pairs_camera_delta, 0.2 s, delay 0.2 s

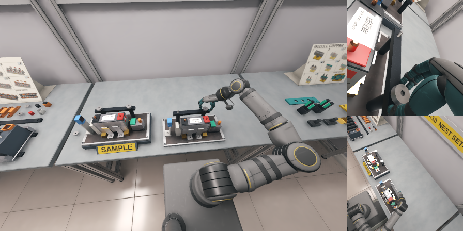R 186 -40 678, -1 60 80, -92 -31 22, 38, tips 13 14 104, 18 65 105, 3 65 106. Base. Head -6 53. Camera 633, 0 -61 -80

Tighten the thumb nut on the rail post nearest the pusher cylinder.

position x=+0 y=+1 z=+0 rotation rx=+0.3 ry=-34.3 rz=-45.5 grip=+1 thumb thumb_x=+0 thumb_y=-1 thumb_z=+0 index index_x=+0 index_y=+0 index_z=+0
